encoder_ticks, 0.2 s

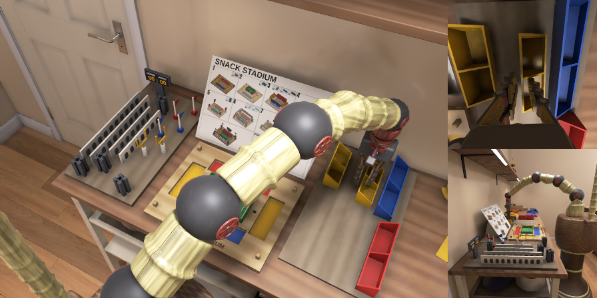R joints 20 51 16 55 0 57 -22, 756 -270 67, 0 0 -100, 3 -100 0, 21. Torso joints 280. Base. Camera -99 -283 1085, 55 34 -76, 51 -86 -1
2281,2632,2234,2671,2049,2701,1793,21,280,0,0,2048

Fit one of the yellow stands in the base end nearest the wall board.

2281,2634,2236,2672,2049,2695,1793,21,280,0,0,2048
